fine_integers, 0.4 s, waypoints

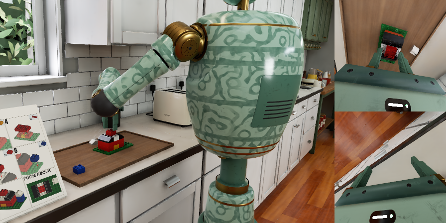R 437 -366 985, 0 0 -100, 0 100 0, 110. L 404 345 1020, 1 0 -100, 88 48 0, 43. Base. Camera -778 763 1374, 84 -50 -22, -50 -86 4
43672,-36630,98499,1,-31406,-7,11000,40385,34539,101992,15942,26994,11,4337,0,0,0

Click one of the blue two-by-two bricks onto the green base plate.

43652,-36616,98522,0,-31414,-2,11000,34574,40499,102625,9612,29872,-73,4337,11,-17,1
